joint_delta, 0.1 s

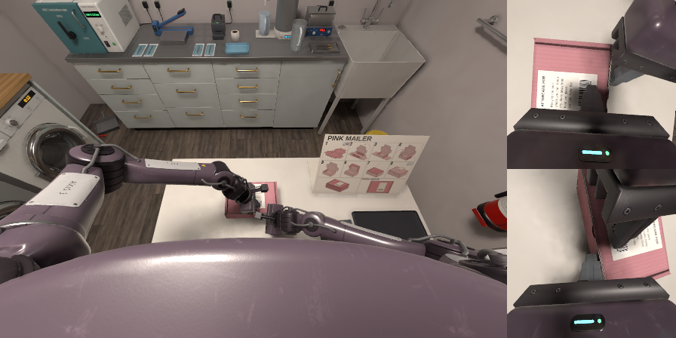R joints 13 42 -72 102 -13 -38 5, 325 -44 58, 30 36 -88, 95 -11 28, 0. L joints 61 25 -111 90 -34 -14 55, 372 -16 83, 2 -39 -92, -100 -2 -2, 0. Torso joints 934. Base. Head 0 60. Camera 121 0 828, 50 0 -87, 0 -100 0

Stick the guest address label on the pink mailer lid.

R501500501502501499500500 L507494485500504509511500 T498 B500500500
